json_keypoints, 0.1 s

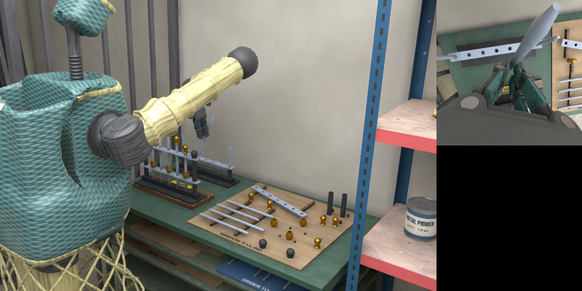R 757 150 241, 21 -8 -97, -36 -93 0, 11. Base. Camera -709 -1331 915, 69 65 -33, 69 -73 0
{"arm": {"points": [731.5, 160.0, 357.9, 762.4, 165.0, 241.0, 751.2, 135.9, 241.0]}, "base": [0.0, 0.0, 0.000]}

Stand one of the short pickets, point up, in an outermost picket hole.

{"arm": {"points": [723.0, 195.1, 354.4, 764.9, 196.0, 241.5, 760.1, 176.6, 241.4]}, "base": [0.1, 0.0, 0.001]}
